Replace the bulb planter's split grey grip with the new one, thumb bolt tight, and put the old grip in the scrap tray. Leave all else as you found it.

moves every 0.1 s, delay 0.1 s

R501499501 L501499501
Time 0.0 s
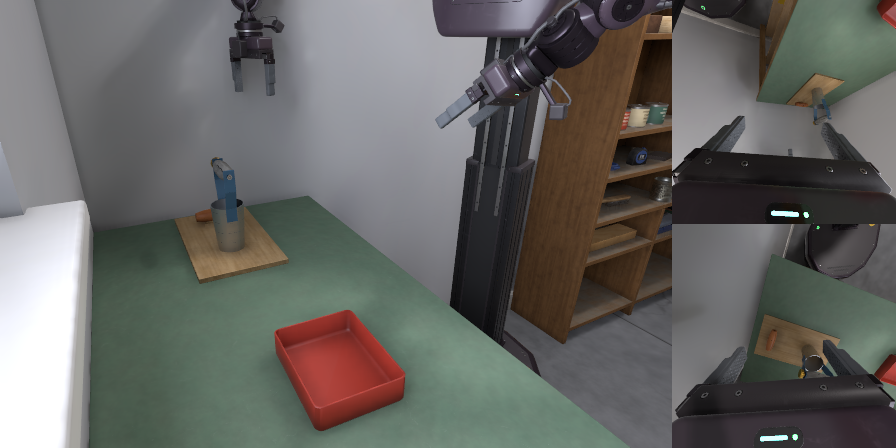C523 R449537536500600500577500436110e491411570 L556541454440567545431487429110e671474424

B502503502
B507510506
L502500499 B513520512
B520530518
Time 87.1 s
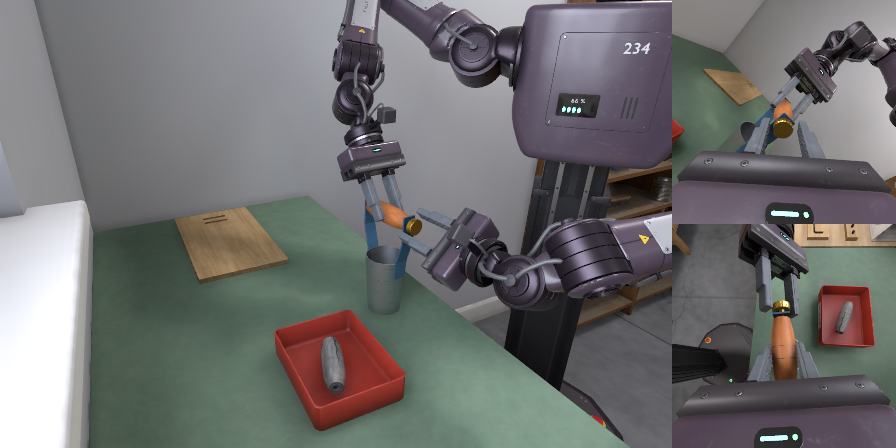C523 R524576425529583453416499445033e520474520 L532574414445500583550419533039e643554379

R501500501 L501499501530501456500
R501501501 L501499501525501462500
L502500501516500474500
L502500501509500486500
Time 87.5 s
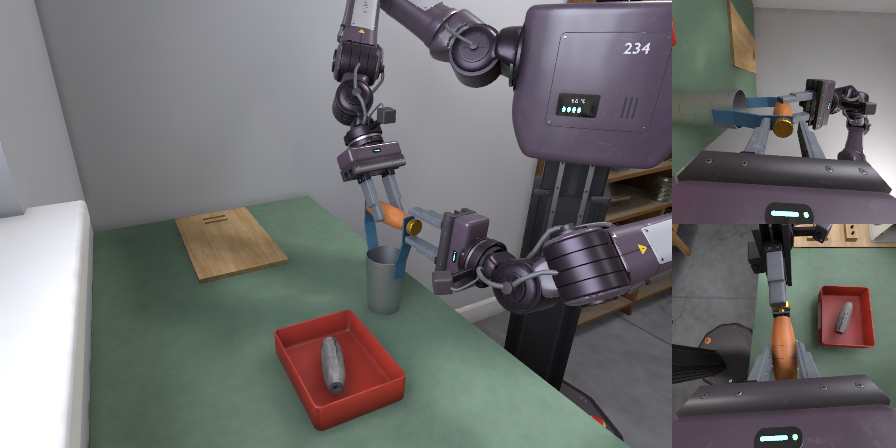C523 R524576425529583453416498445033e520474520 L532574414445500584497400498039e639556383

hold
hold
hold
L501499500500500500461
hold
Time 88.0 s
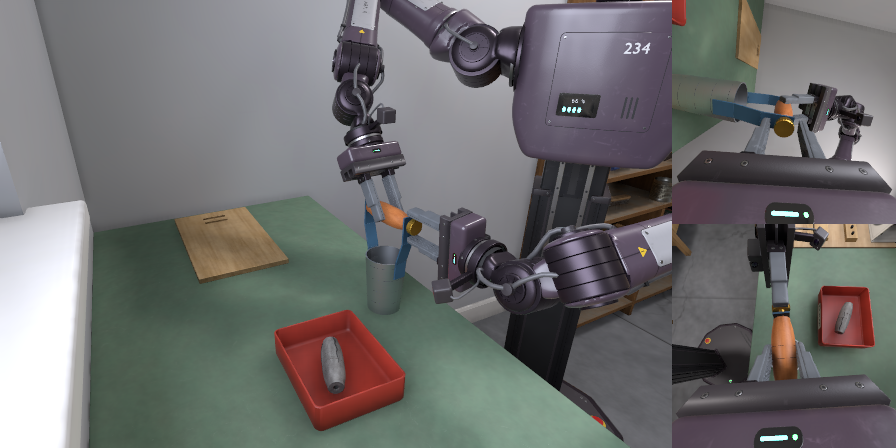C523 R524576425529583453416498445033e520474520 L532574414445499584493400494039e639556383

hold
hold
L502499501
hold
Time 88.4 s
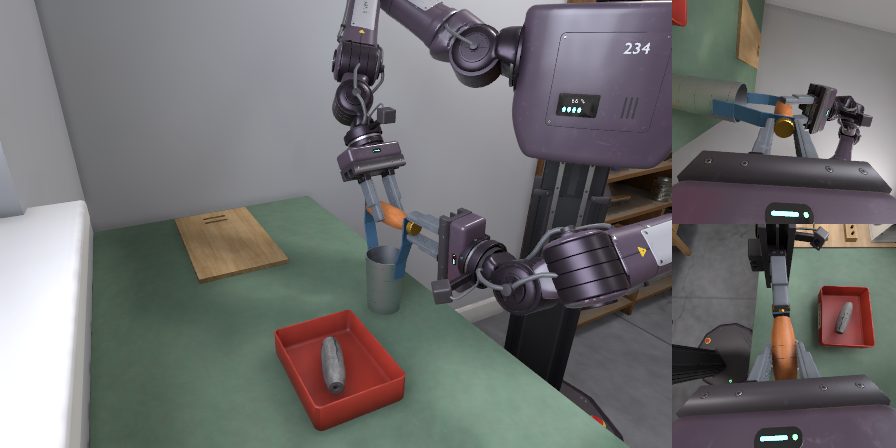C523 R524576425529583453416498445033e520474520 L532574414445499584493400494026e639556383

L502499501493500510500
L502499501481500528500
L501499501474500540500e507491490
L501499501472499543500
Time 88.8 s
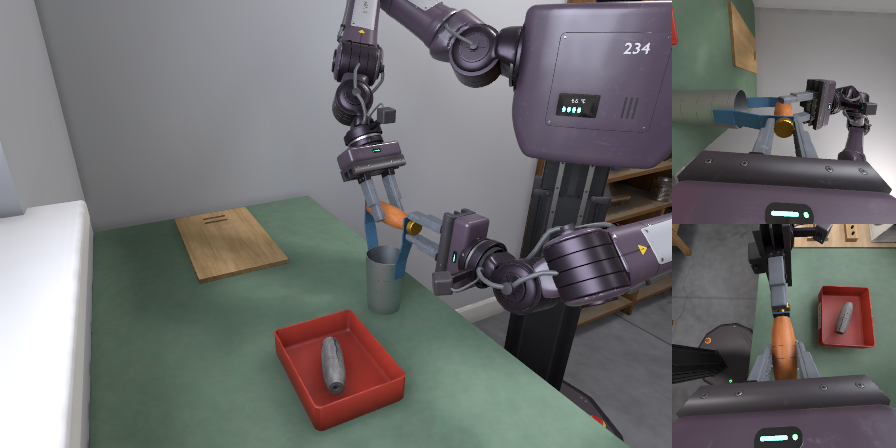C523 R524576425529583453416499445033e520474520 L532574414445499584521403513026e641554381

L502499501472499543500
L502499501472500543500
L501498501471500543500
L501498501471499544500
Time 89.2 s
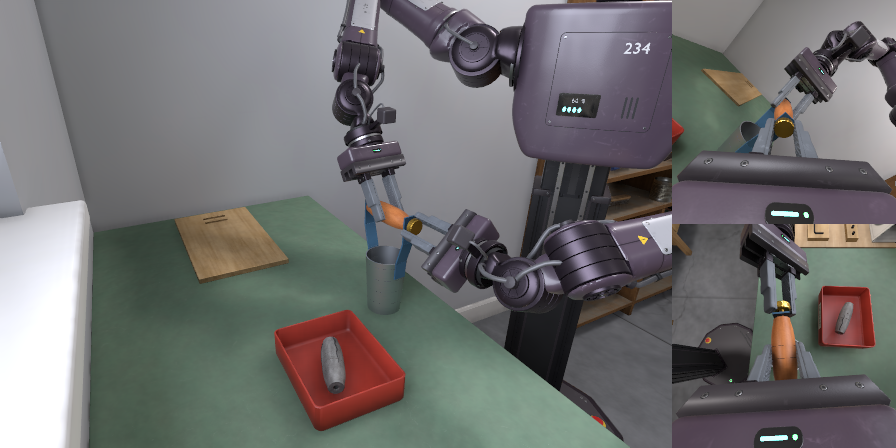C523 R524576425530583453416499445033e520474520 L532575414445499584573450547026e644551376

L502498501472499544500
L502499501472500543500
L501498501472500543500
L501498501472500544500
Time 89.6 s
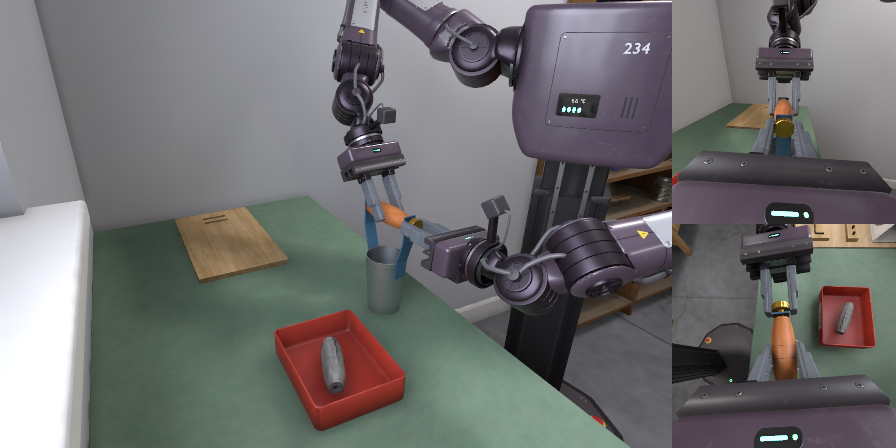C523 R524576425530583453416499445033e520474520 L532575414445500584581528552026e646548373

L501499501472499544500
L502499501472499544500
L502499501472499544500
L501499501473500544500
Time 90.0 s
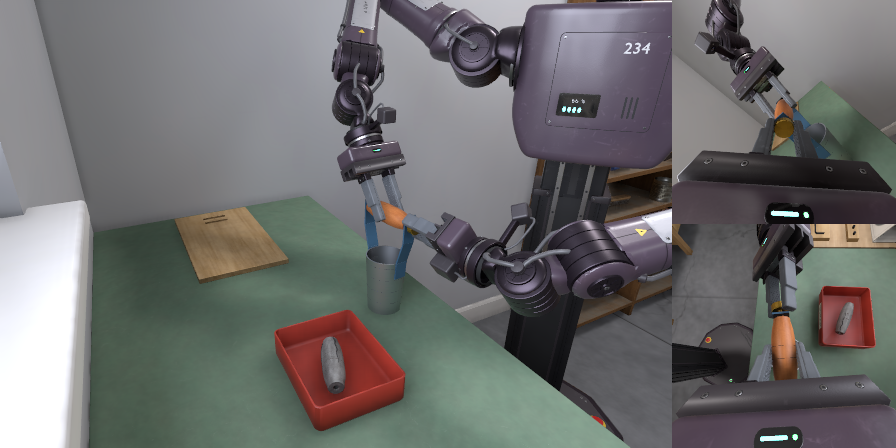C523 R524576425530583453417499445033e520474520 L532574414445500584539589525026e647544371

L501499501473500543500
L501499501473499544500
L502499501473500544500
L502499501473500544500
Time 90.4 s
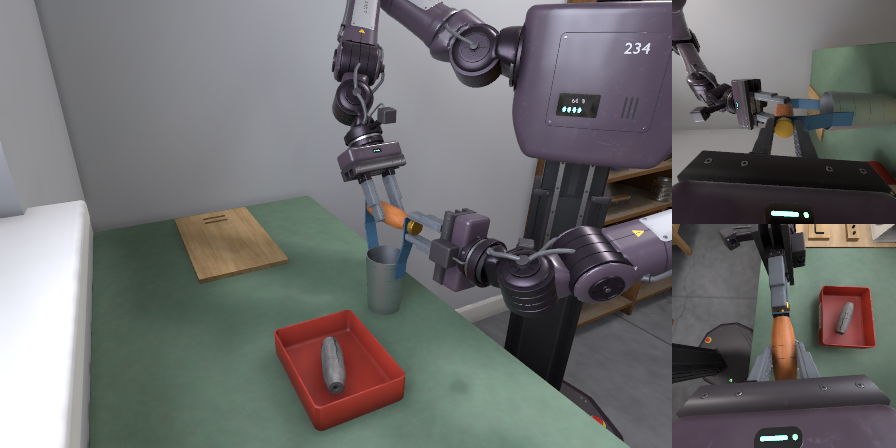C523 R524576425530583453416499445033e520474520 L532574414445500584474595483026e646540369

L501500501472500544500
L501500501472500543500
L502500501472500543500
L502500501472500543500
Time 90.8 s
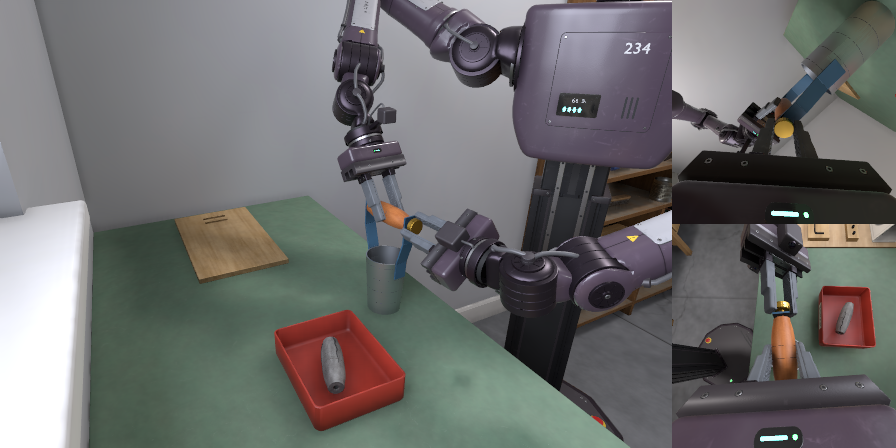C523 R524576425530583453416499445033e520474520 L532574414445500583425544451026e643536369

L502500501472500543500
L501500501472500543500
L501500501471500543500
L501500501471500544500e485496507
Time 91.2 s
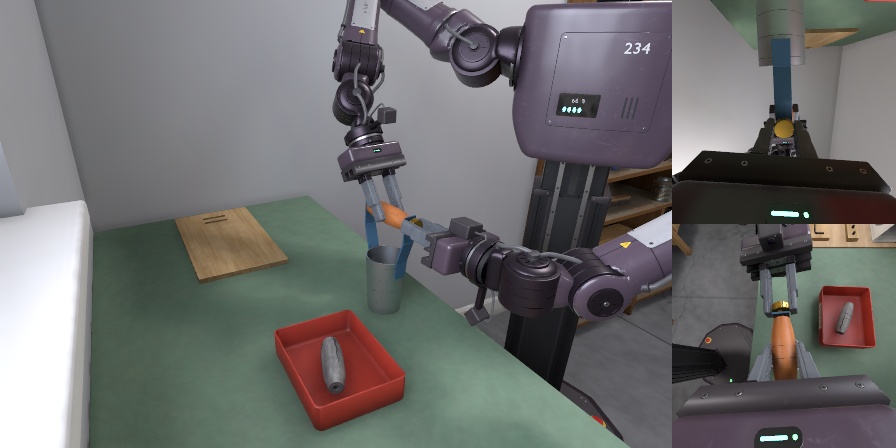C523 R524576425530583453416499445033e520474520 L532574414445499584422466448026e639533370

L501500501472500543500
L501500501472500543500
L501500501472499543500
L501500501472499543500
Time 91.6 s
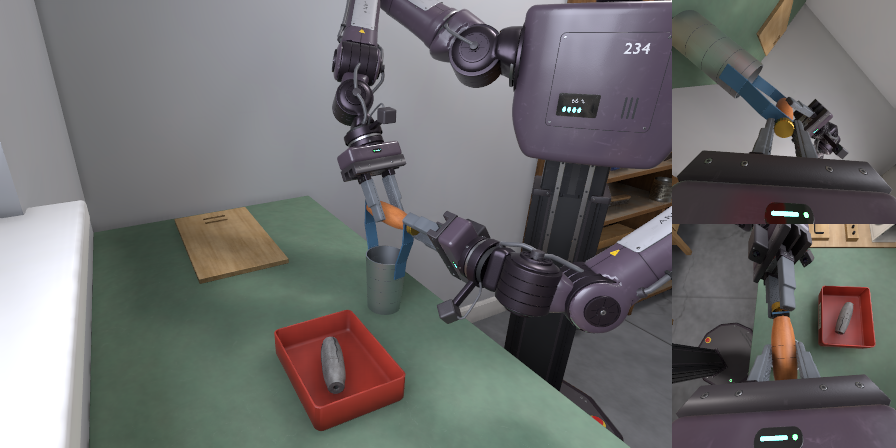C523 R524576425529583453416499445033e520474520 L532574414446499584466409477026e634531373

L501500501478500534500
L501499501490500516500
hold
hold
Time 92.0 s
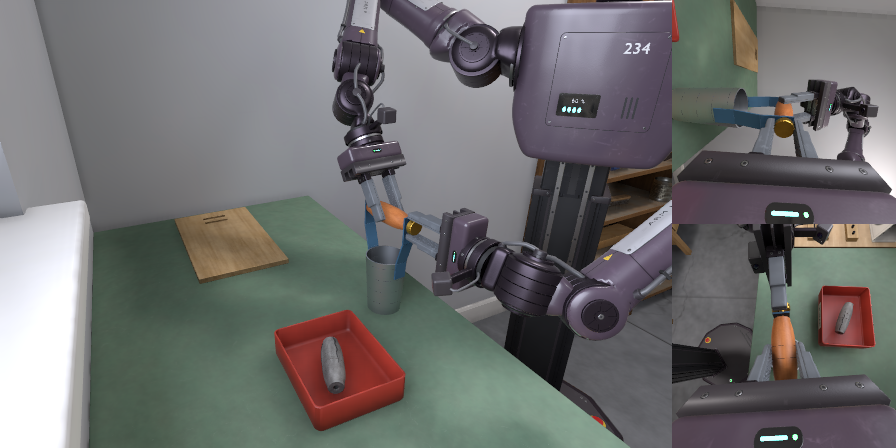C523 R524576425529583453416499445033e520474520 L532574414446500584504400502026e631530374

hold
hold
L501500501
hold
hold
L501500501500500500513
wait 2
R502500501501500500500
